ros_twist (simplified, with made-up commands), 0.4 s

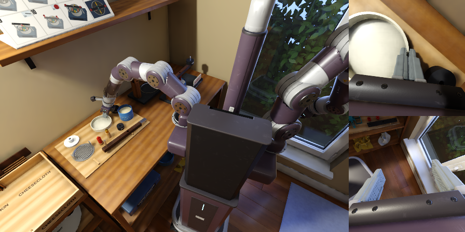R 297 -279 252, 56 38 -73, 80 -46 38, 94. L 86 757 33, -10 42 -90, 97 25 0, 5. Base. Camera -496 14 848, 65 27 -71, 37 -93 -2

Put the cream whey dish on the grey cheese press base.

right_twist: {linear: {x: 0.000, y: 0.000, z: 0.000}, angular: {x: 0.00, y: 0.00, z: 0.00}}
right_gripper: {position: 0.094}
left_twist: {linear: {x: 0.000, y: -0.001, z: 0.016}, angular: {x: 0.00, y: 0.00, z: 0.00}}
left_gripper: {position: 0.000}
cmd_vel: {linear: {x: 0.000, y: 0.000}, angular: {z: 0.000}}
